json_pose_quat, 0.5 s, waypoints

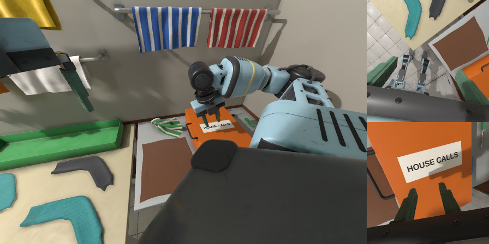R 304 -461 969, -23 -26 -94, -61 -72 35, 41. L 428 -60 1178, 0 0 -100, 0 -100 0, 110. Base. Head -54 40. Camera 172 -69 1298, 45 -62 -64, -81 -58 0
{"right": {"position": [0.304, -0.461, 0.969], "rotation": [0.165, 0.924, -0.339, -0.063], "gripper": 0.041}, "left": {"position": [0.428, -0.060, 1.178], "rotation": [0.001, 1.000, 0.001, 0.000], "gripper": 0.110}, "base": [0.000, 0.000, 0.000], "head": [-0.948, 0.700]}

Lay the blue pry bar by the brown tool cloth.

{"right": {"position": [0.236, -0.519, 0.966], "rotation": [0.126, 0.932, -0.336, -0.048]}, "left": {"position": [0.428, -0.061, 1.178]}}
